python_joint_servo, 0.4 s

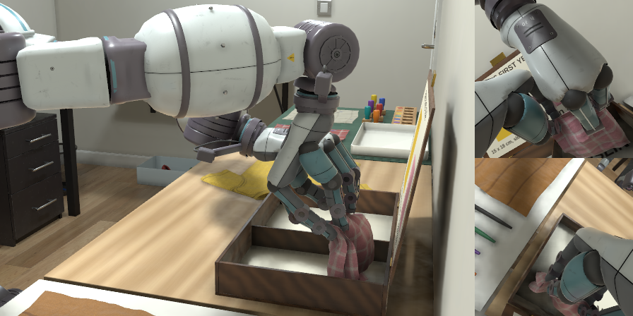R joints 130 23 -90 60 94 -96 -142, 954 -145 115, 56 0 -83, -83 0 -56, 0, tips 18 47 153, 30 63 154, 6 64 154. L joints 116 22 -84 92 10 -71 82, 958 -65 117, 57 0 -82, -82 0 -57, 0, tips 23 -53 152, 29 -71 153, 5 -61 154. Torso joints 279. Base. Camera 1055 -945 438, -28 92 -27, 96 29 0
right.servo_j([2.272, 0.394, -1.571, 1.045, 1.641, -1.667, -2.486])
right.gripper.move(0.000)
right.move_thumb(0.018, 0.047, 0.153)
right.move_index(0.030, 0.063, 0.154)
right.move_middle(0.006, 0.064, 0.154)
left.servo_j([2.018, 0.384, -1.474, 1.607, 0.179, -1.242, 1.423])
left.gripper.move(0.000)
left.move_thumb(0.023, -0.053, 0.152)
left.move_index(0.029, -0.071, 0.153)
left.move_middle(0.005, -0.061, 0.154)
torso.move(0.279)
base.move(0.000, 0.000, 0.000)

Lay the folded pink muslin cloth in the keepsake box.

right.servo_j([2.254, 0.430, -1.569, 1.124, 1.640, -1.661, -2.442])
right.move_thumb(0.026, 0.086, 0.134)
right.move_index(0.028, 0.038, 0.142)
right.move_middle(0.007, 0.052, 0.148)
left.servo_j([2.001, 0.394, -1.486, 1.651, 0.173, -1.277, 1.446])
left.move_thumb(0.026, -0.084, 0.136)
left.move_index(0.029, -0.050, 0.144)
left.move_middle(0.007, -0.051, 0.148)
torso.move(0.281)
